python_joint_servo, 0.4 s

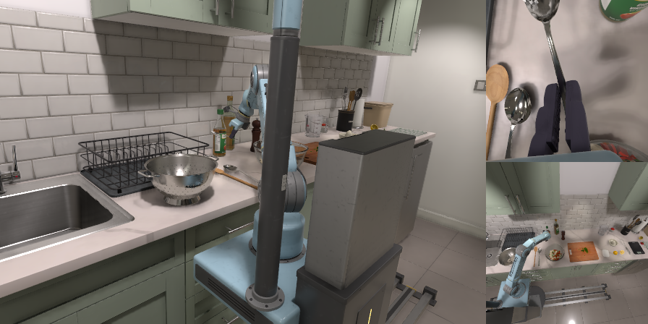R joints 35 40 -3 74 13 68 82, 619 -319 1045, 40 21 -89, 45 -89 0, 7. Torso joints 513. Base. Camera -441 653 1351, 68 -67 -29, -69 -72 5
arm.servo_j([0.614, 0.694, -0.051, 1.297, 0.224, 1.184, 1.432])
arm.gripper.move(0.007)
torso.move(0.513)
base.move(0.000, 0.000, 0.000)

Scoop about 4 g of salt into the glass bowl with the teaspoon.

arm.servo_j([0.750, 0.578, -0.068, 1.494, 0.281, 1.127, 1.306])
arm.gripper.move(0.000)
